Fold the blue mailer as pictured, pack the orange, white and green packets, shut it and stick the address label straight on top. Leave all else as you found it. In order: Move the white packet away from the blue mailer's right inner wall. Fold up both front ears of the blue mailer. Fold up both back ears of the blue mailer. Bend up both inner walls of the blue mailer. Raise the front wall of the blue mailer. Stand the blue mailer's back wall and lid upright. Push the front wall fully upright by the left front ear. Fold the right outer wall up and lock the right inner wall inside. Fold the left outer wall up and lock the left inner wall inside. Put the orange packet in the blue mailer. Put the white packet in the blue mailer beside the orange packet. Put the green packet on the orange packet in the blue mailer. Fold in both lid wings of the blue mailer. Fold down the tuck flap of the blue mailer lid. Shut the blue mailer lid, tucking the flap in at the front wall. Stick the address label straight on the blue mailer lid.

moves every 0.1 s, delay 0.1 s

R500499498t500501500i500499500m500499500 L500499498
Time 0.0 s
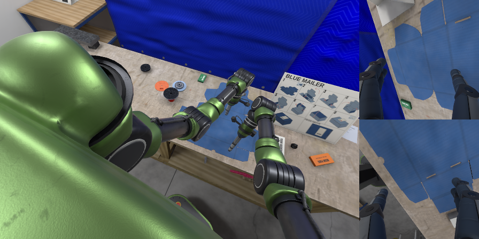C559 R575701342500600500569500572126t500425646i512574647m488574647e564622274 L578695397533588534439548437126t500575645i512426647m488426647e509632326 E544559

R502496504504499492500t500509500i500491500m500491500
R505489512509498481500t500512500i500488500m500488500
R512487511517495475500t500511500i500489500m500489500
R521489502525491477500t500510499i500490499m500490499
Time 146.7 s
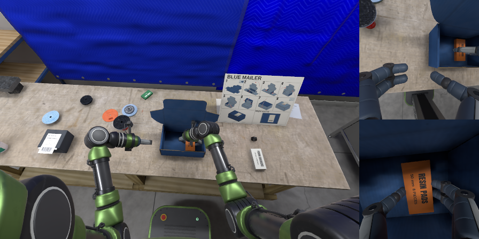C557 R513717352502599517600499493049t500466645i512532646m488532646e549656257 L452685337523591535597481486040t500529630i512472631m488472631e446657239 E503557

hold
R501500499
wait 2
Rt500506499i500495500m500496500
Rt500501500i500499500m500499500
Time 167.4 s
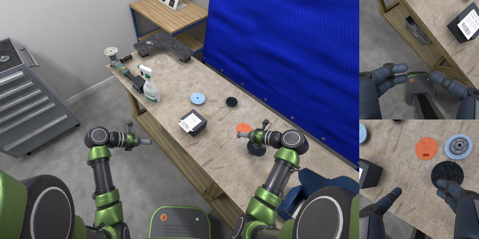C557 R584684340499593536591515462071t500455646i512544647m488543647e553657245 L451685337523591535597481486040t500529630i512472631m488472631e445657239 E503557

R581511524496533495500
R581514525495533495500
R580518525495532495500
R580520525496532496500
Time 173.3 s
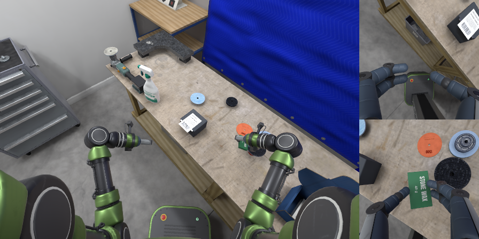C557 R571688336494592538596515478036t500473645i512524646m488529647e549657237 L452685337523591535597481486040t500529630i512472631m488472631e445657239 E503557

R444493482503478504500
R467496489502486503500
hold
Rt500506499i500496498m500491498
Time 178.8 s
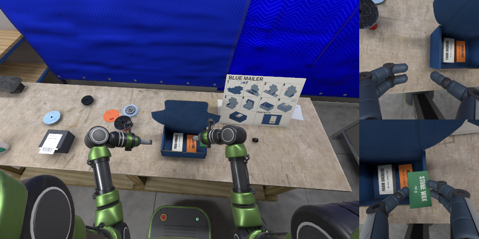C557 R526690344500594534600502494037t500472645i512524646m488528647e553657240 L452685337523591535597481486040t500529630i512472631m488472631e445657239 E503557

R472503510500502497500
hold
Rt500508498i500494498m500491498
Rt500506498i500495498m500492498
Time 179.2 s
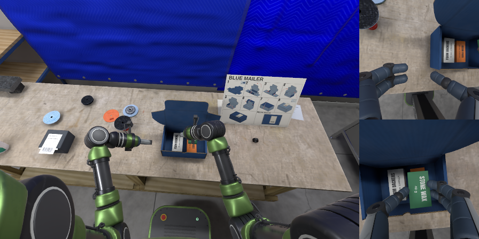C557 R514692348507594534600496491037t500472646i512524646m488528647e552657247 L452685337523591535597481486040t500529630i512472631m488472631e446657239 E503557

Rt500506499
Ri500496499
hold
hold
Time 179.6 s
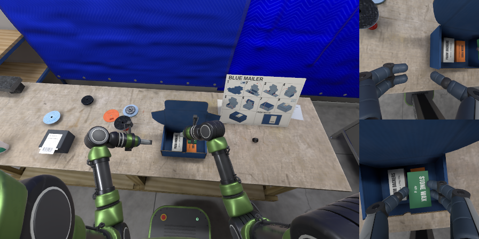C557 R514692348506594534600496491037t500471646i512523645m488528647e552657247 L452685337523591535597481486040t500529630i512472631m488472631e445657239 E503557

R501499500
hold
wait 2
R502515503
R502530506
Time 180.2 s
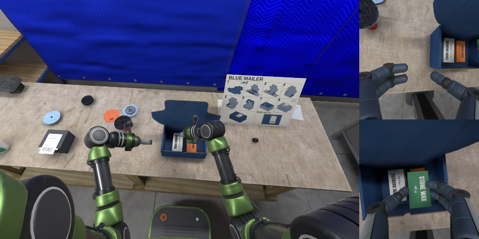C557 R514692349506594534600496491037t500471646i512523645m488528647e552657247 L452685337523591535597481486040t500529630i512472631m488472631e445657239 E503557

R502543506
R502547503
R501543501t500509498i500495499
R501536499t500510497m500491498
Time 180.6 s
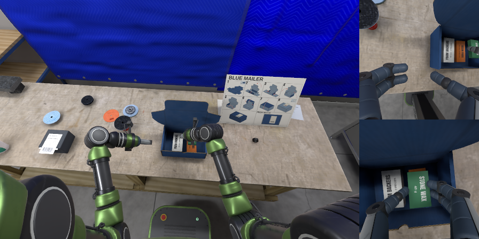C557 R515705351506594534600496491037t500471646i512523645m488528647e552657247 L452685337523591535597481486040t500529630i512472631m488472631e446657239 E503557

R501527499t500511497i500494498m500490498
R500519498t500507499i500496499m500493499
R500511498
Rt500506499m500492498
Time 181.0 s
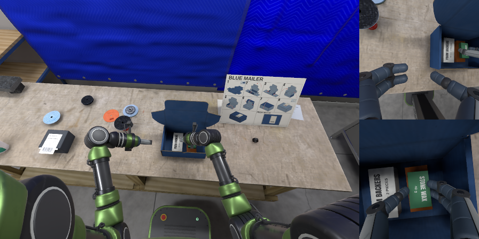C557 R515713351506594534600496491037t500472646i512524646m488529647e552657247 L452685337523591535597481486040t500529630i512472631m488472631e445657239 E503557

hold
R501502499t500508498i500495499m500491498
Rt500510498i500494499
Rt500511497m500490497
Rt500508498i500495499m500492498
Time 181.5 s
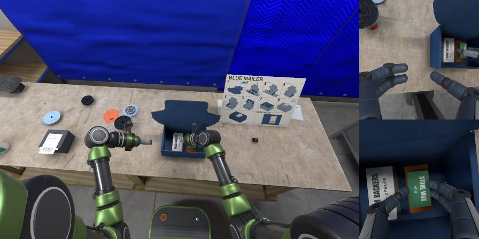C557 R515714351507594534600496491037t500472646i512524645m488528647e552657247 L452685337523591535597481486040t500529630i512472631m488472631e446657240 E503557

Rt500503500i500498500m500497500
Rt500499500i500501500m500501500
Rt500498500i500502500m500502500
Rt500497500i500504501m500504500
Rt500496500i500506501m500505500
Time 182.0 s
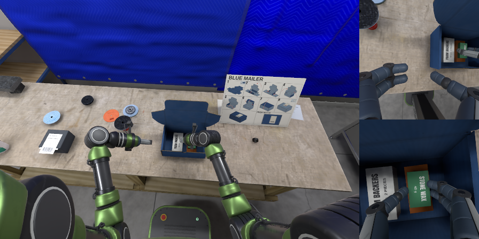C557 R515714351506594534600496492040t500469646i512524644m488530647e552657247 L452685337523591535597481486040t500529630i512472631m488472631e446657239 E503557

Rt500494500i500511502m500505500
Rt500496499i500513502
Ri500513502m500502499
R500500499500500500500i500510501
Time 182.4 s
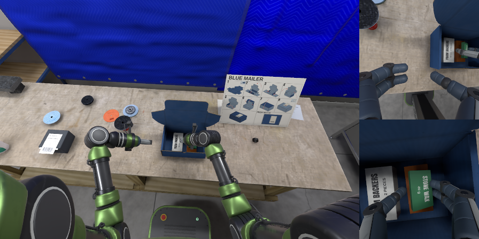C557 R515714351506594534600496492053t500464646i512534646m488535647e552657247 L452685337523591535597481486040t500529630i512472631m488472631e446657239 E503557

R500498499i500501500
R500490499i500497500
R500480498
R500467497i500497500
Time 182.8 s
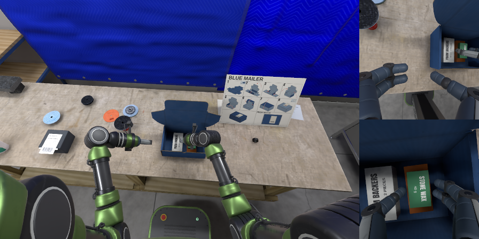C557 R515714351506594534600496492055t500464645i512538646m488535646e552657247 L452685337523591535597481486040t500529630i512472631m488472631e445657239 E503557

R500457496
R500449494
R500447493
R500459494
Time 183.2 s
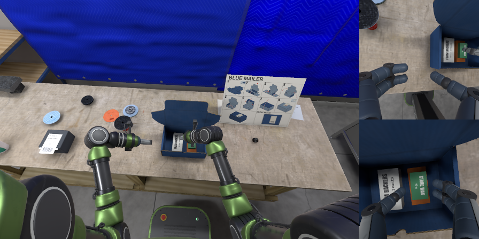C557 R515700350506594534600496492054t500464645i512535646m488535646e552657246 L452685337523591535597481486040t500529630i512472631m488472631e445657239 E503557

hold
hold
hold
R500498499
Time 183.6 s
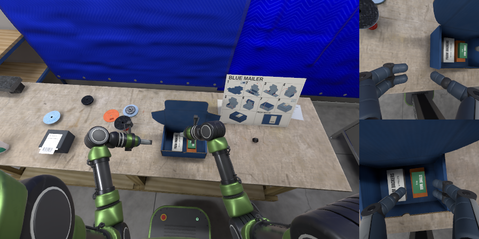C557 R515693349506594534600496491054t500464645i512535646m488535646e552657247 L452685337523591535597481486040t500529630i512472631m488472631e446657239 E503557

hold
hold
Rt500494502i500505502m500505502
Rt500481504i500518503m500518503
Rt500471502i500526502m500526502
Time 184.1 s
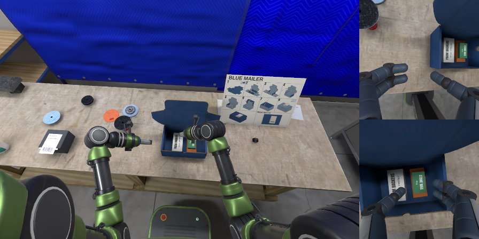C557 R515692349507594534600496491066t500458647i512541648m488541648e552657247 L452685337523591535597481486040t500529630i512472631m488472631e446657239 E503557

Rt500468498i500532498m500532498
hold
Rt500488497i500514497m500514497
hold
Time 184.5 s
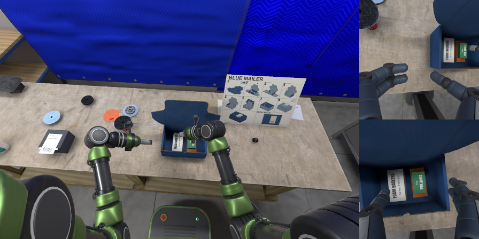C557 R515692349507594534600496491125t500428646i512570647m488570647e552657247 L452685337523591535597481486040t500529630i512472631m488472631e446657239 E503557

Rt500498500
R503499497501498499500t500504500i500496500m500495500 L501499501501501501500
R519493488505489495500t500513500i500488500m500488500 L503496514506509507500
R538487479510478489500t500512500i500488500m500488500 L505493528513518513500
R553482479513469485500t500511500i500489500m500489500 L507490541518525518500
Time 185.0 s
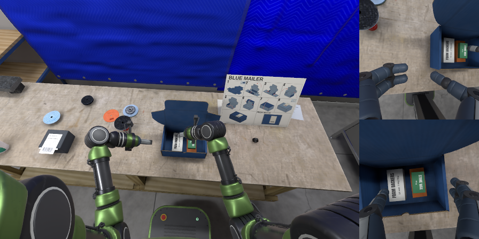C557 R516692348507593535600495494121t500430646i512568647m488568647e552657246 L452685338522591536597482485040t500529630i512472631m488472631e445657240 E503557

R559480487516464483500t500511500i500489500m500489500 L508488546521529520500
R560479503516463482500t500511500i500489500m500488500 L508488548521530521500
R558478519517462482500t500511500i500489500m500489500 L508488549521530522500
R554478536516463482500t500511498i500489498m500488497 L508489549521530522500
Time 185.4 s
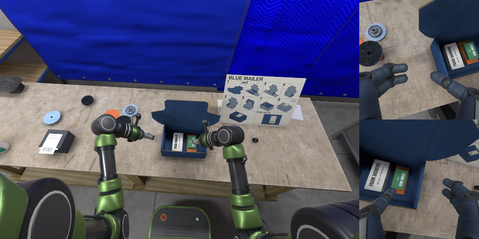C557 R533686344506586551594477526091t500445646i512554647m488553647e553657237 L454682352516586548590507457040t500529630i512472631m488472631e442657251 E503557

R550479549516464482500t500511494i500488493m500488492 L507489550522530522500
R544481560515467483500t500512489i500488488m500487487 L507489549522530522500
R537483562513471485500t500513486i500488486m500488487 L507489546521529521500
R526487547509480490500t500512489i500490490m500491491 L506491533515521516500
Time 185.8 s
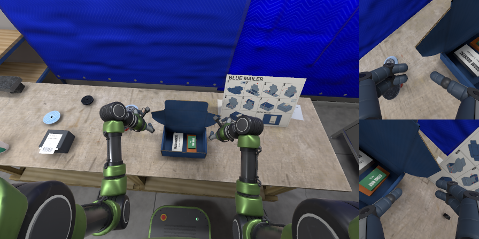C557 R550679360497574568569453555057t500461638i512536638m488535637e554657253 L456678369515575564563542435040t500529630i512472631m488472631e442656264 E503557

R514492527505489494500t500502500i500499500m500500499
Rt500500498i500499499m500500499 L501497506504505504500
Rt500499499i500498498m500498499
Rt500504496i500494496m500494497
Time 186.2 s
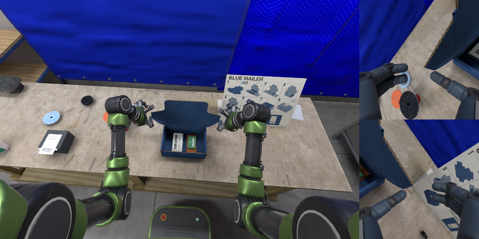C557 R554677369493570571558445560047t500467632i512531633m488531632e555656259 L457677376517570569548555432040t500529630i512472631m488472631e441656267 E503557

R500499499t500501498i500500499m500499499
R499500500i500499500m500499500 L501500500
R491503501t500501500 L510503500
R481507501t500502500 L520507499
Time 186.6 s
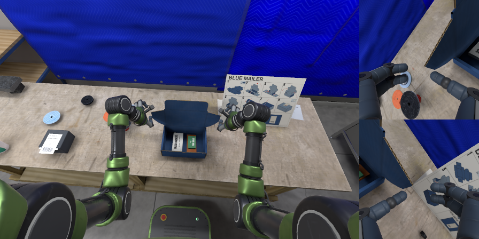C557 R554677369493570571557445560042t500469629i512529630m488528630e555656260 L457677376517570569548555432040t500529630i512472631m488472631e442656268 E503557

R472510501 L528510497
R467511500 L531511496
R466511500 L532511496
R466509501501501501500 L532509496500499499500
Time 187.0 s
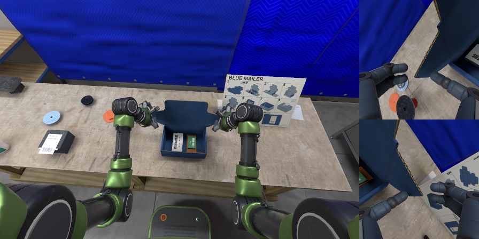C557 R546680370493570571558445560040t500471629i512528630m488528631e554656258 L465680376517570569548555432040t500529630i512472631m488472631e443656266 E503557

R471503500503509505500 L529503497503491495500
R475496500507517509500 L525496497506482490500
R480490498509525513500 L520490496507475485500
R484488497509528516500 L516488495507472482500
